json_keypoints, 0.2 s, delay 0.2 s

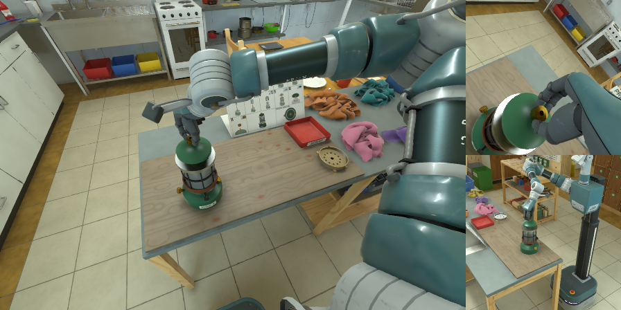R 507 -52 288, 1 0 -100, 95 32 1, 16, tips 15 31 124, 24 63 125, 6 62 125, -10 43 56, -22 42 51. Base. Head -20 48. Camera 127 -31 627, 63 -23 -74, -34 -94 0
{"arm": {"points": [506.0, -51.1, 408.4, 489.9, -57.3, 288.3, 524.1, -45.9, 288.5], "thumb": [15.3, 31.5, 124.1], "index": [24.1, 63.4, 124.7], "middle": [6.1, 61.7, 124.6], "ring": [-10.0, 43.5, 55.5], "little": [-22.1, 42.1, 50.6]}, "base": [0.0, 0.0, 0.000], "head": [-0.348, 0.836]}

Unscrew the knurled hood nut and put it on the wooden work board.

{"arm": {"points": [506.2, -52.3, 431.5, 497.2, -55.7, 311.4, 517.1, -49.2, 311.6], "thumb": [17.8, 46.0, 119.9], "index": [22.6, 55.9, 123.0], "middle": [5.8, 58.0, 122.6], "ring": [-10.4, 42.9, 55.8], "little": [-21.4, 41.3, 51.3]}, "base": [-0.1, -0.1, 0.000]}
